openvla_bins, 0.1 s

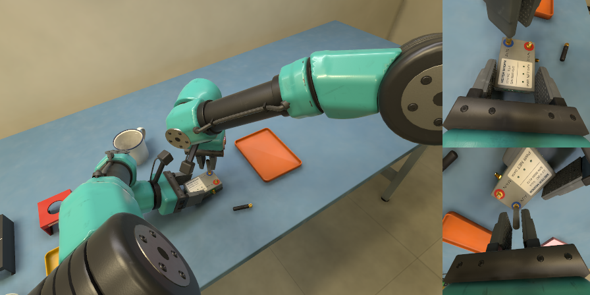R -35 36 684, 6 68 73, -99 -6 14, 19. L -76 105 686, 78 -6 62, 53 60 -60, 60. Camera 599, -6 -69 -73

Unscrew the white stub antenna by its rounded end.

128 128 128 128 127 127 0 128 128 128 128 128 128 135
